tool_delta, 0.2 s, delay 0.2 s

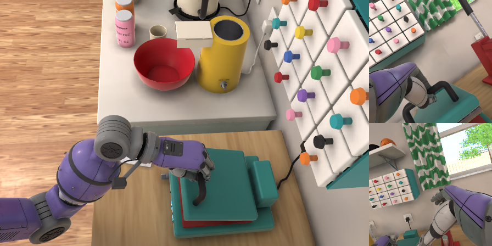R 3 461 16, 34 53 78, 93 -33 -18, 96, tips 15 -12 123, 21 106 124, 4 106 125, -13 107 122. L 95 672 290, 53 85 -7, -85 53 3, 0, tips 16 -38 124, 18 -47 123, 7 -44 68, -10 -40 59. Camera 838, 6 84 54, 100 -8 0

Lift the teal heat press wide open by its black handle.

R499500500 L496435474491501499500t504465482i506527482m500500497r500499497
